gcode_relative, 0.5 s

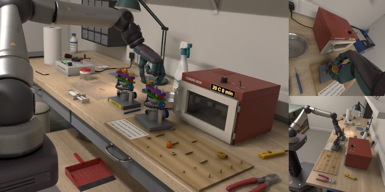R 584 148 166, -1 1 -100, 65 -76 -2, 30, tips 15 24 125, 24 69 125, 6 69 125, -10 40 66, -22 39 60. Base. Camera -97 -702 456, 58 75 -31, 80 -59 7

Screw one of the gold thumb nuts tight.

G91 G1 X0.0 Y-0.2 Z-0.3 A0.1 B0.0 C34.0 S30.6
